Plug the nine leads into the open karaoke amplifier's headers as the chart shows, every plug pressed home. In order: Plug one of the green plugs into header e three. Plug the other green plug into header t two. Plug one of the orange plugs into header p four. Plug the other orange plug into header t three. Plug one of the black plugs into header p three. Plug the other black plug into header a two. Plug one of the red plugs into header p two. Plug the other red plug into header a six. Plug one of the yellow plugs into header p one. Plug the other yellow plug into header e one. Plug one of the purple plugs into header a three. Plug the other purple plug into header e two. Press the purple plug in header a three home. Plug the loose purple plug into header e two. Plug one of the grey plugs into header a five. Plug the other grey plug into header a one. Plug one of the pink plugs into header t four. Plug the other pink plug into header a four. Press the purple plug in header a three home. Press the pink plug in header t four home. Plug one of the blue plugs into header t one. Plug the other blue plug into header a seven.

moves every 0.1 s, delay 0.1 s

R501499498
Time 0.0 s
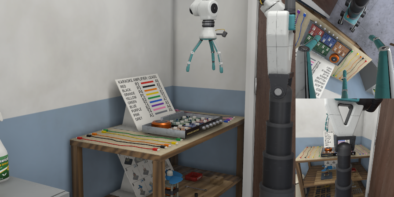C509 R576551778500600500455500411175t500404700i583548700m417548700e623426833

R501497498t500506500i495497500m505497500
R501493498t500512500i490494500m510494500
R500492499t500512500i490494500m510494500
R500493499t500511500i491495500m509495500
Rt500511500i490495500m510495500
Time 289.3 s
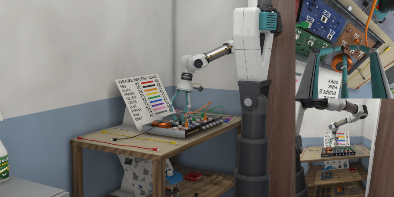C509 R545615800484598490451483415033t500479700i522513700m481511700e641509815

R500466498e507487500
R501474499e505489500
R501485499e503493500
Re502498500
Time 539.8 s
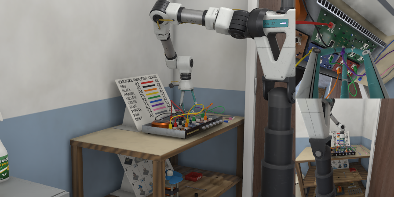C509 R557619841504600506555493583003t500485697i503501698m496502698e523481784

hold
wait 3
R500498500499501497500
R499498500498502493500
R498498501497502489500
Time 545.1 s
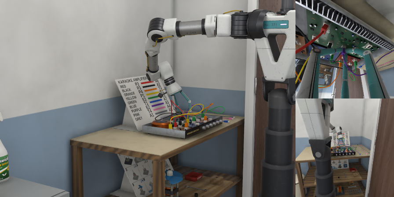C509 R557622842543590492555481581005t500487696i504505698m496505698e518503775

R502500499t500495504i510503502
Ri505502501m494501501
R502496499501500502500m499500500
R502493499501500504500t500498500i502501500m498501500
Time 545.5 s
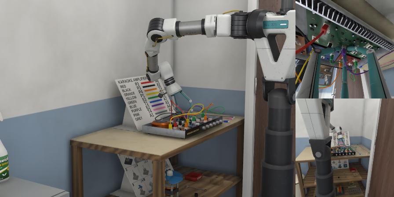C509 R557622842543590492555481581023t500481701i515508700m485508700e518503774

R503488499501500507500t500495500i504502500m497502500
R504483499501500509500t500499499i501501500m499501500
R505479499502500513500t500496499i505503500m495503500
R506475499503500516500t500496499i505503500m494503500
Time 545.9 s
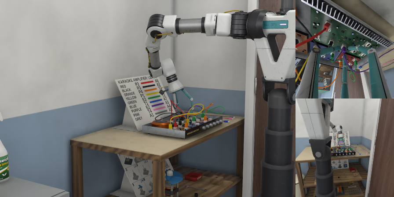C509 R557619842536593493556484581028t500479700i518510700m483510700e518499774

R507471499503500520500m495503500e509455516
R508468498504500522500t500498500e512450517
R509465499504500522500
R508463499503500519500
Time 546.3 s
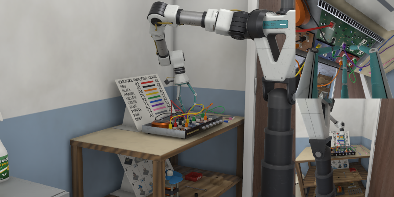C509 R557610841515599498559493581040t500474699i523513700m477513700e520484777

R505459499502500513500
R503458499
R502468499500500503500
hold
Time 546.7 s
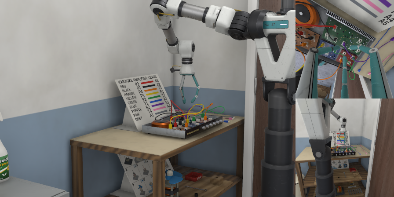C509 R557597841501600501559499581040t500474700i523513700m477513700e523472777

hold
hold
hold
hold
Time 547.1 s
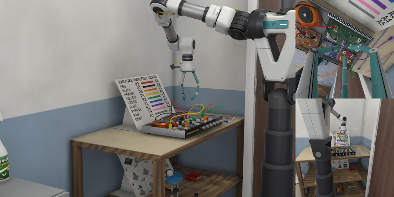C509 R557595841500600500559500581040t500474700i523513700m477513700e523470776

R501487509500508500500t500505500i495497500m505497500
R502477520501516501500
R504476535501527502500t500505500i495497500e504507518
R506484544501535502500t500503499i497498499m503498499e506513528
R508493550501541503500t500506499i493496498m507496498
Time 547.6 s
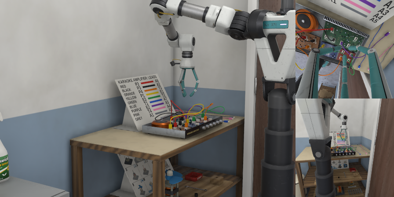C509 R557590846500600501570500572029t500479700i518510700m482510700e523471777

R508498553501543503500t500502499i497499499m503499499
R508501553501543503500t500504499i494497499m505497499
R508503553502543503500t500498501i503502501m497502501
R508506552501544504500
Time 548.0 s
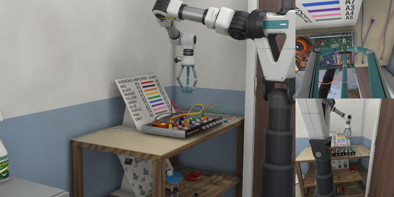C509 R559589863498600502595502533018t500483698i512507698m487508698e526477788

R508508552501544504500
R507512551501544505500
R506517551501543505500
R504522550501542505500
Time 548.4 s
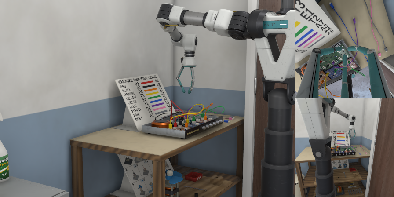C509 R562591881496600504599505484024t500482699i516509699m484509699e531485801

R502527552500539505500
R500530553500533504500
R498533555500527503500
R495537553501519502500
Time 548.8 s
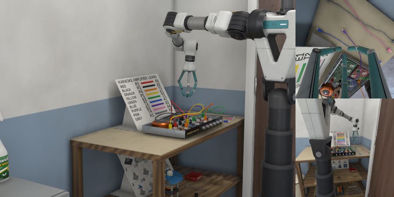C509 R562600898493600506582509443024t500482699i516509699m484509699e541494813

R494539549501513502500
R494541536
R496540522502504501500
R498534510
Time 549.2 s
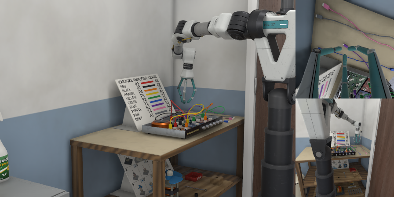C509 R561613915493600506570509429024t500482699i516509699m484509699e556505826

R499525502
R500514498501500501500
hold
hold
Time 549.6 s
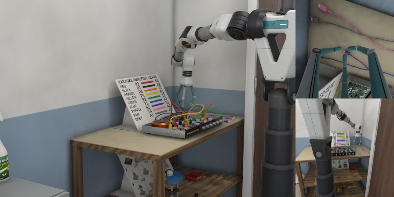C509 R560623918493599508569511428024t500482699i516509699m484509699e562512829

hold
R501498497
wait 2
R502502491504501505500t500502500i498499500m502499500
R503506484509502509500t500504499i495497499m505497499
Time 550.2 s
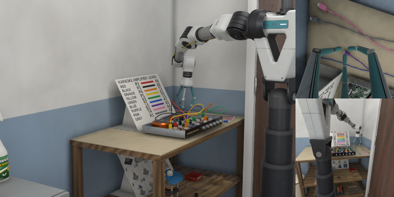C509 R560624918492599508569511428024t500482699i516509699m484509699e562512829

R505508478512503513500t500502500i499499500m501499500
R506509477513503513500t500499501i502501501m499501501
R506510483509503509500t500498501
R504511490
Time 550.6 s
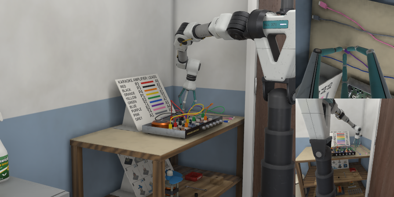C509 R560626914481596519565527429020t500484700i514508699m486508699e555506826

R501509495
R501507497501500500500
hold
hold
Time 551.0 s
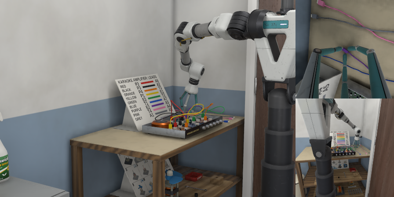C509 R560630912477594524562533429023t500483700i515509700m485509700e555506825

hold
Rt500500499
Rt500506500i495497500m505497500
Rt500506498i494496498m506496498
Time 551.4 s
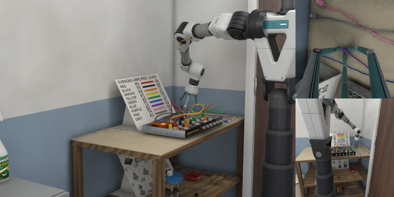C509 R561630912477594524563533429023t500482700i515509700m485509700e555506825

hold
hold
Rt500505499i497498499m503498499
R501499498
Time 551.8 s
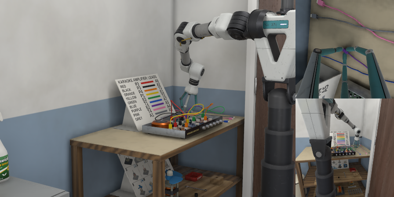C509 R560630912477594524563533429013t500485699i511506698m490506698e555506825

Rm503499499
Ri497499499
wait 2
Rt500502500i498499500m502500500
Rt500499500i500499500m500499500
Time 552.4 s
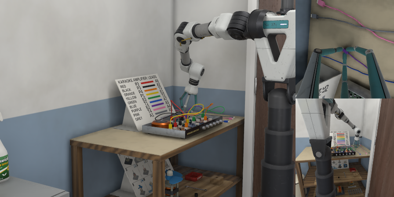C509 R560630912477594524563533429012t500486699i510506698m490505698e555506825

Ri501500500m499500500
Rt500498500i502501500m498501500
Rt500499500
hold
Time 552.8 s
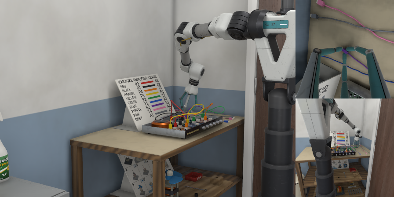C509 R561630912478594524563533429016t500484699i512506699m488506698e555506825

R501498496502501502500
R502497494506502504500
R504498492511503507500
R505499490515505509500
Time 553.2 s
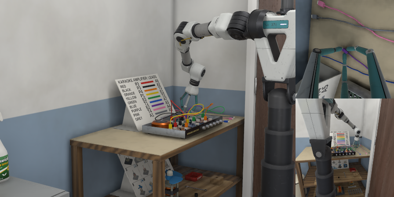C509 R561630912476593528561537430017t500483699i513506699m488506699e554506825

R505500491514505508500
R504501494
R502501497i500501500m499501500
Ri501501500m498502500
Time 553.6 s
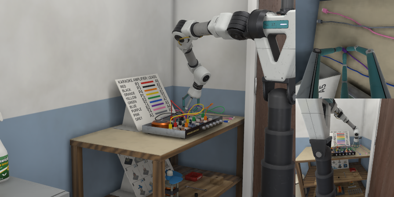C509 R562630910471586542554551433017t500483699i513506699m488506699e552504823

Ri502502500
Rm498502501
Rt500499501i499500501m500501502
Ri497499501m502499501
Rt500499500m503499501
Rt500504499i497499499m503499499
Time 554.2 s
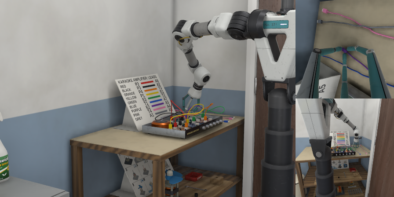C509 R562630910470586542554551433019t500482700i513507699m487507699e552504823

Rt500506498i496498498m505498498
hold
Rt500504499
hold
Ri496498499
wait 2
R500496498t500506499i493496498m507497498
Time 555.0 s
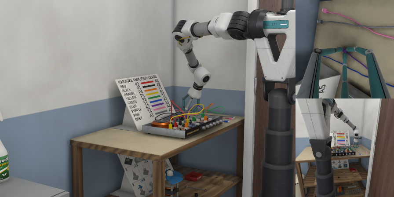C509 R562630910470586542554551433012t500486699i510506699m490505698e552504824

R500493498
R500489498
R501486498i491497497m509496497
R501484499t500503499i488497496m511496496
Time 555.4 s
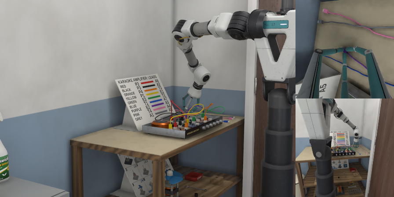C509 R561629910470586542554551433008t500490698i510504699m491504698e551504823

R501484499i488497495m512496495
hold
R501493498i488498496m512497496
hold
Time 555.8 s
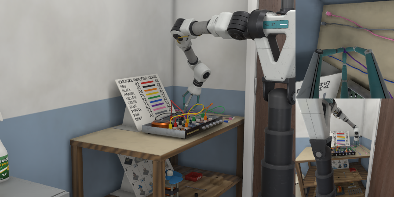C509 R562625911470586542554551433007t500490698i509504698m491504698e550502822

Ri487499496m512498496
hold
hold
Rm512498496
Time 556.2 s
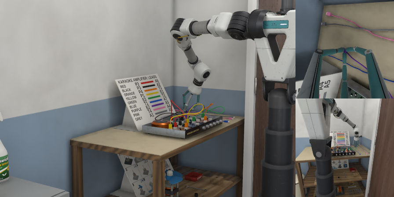C509 R562624910470586542554551433007t500491698i509505698m491504698e549502821

R500498498
R499498497t500501500i488499496m512499496
hold
Ri487499496m513498496
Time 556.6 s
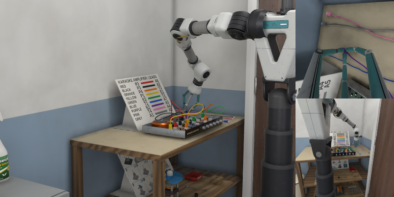C509 R561624910470586542554551433007t500491698i509505698m491505698e549501821

hold
Rm513498496
hold
Rt500500499m514499495
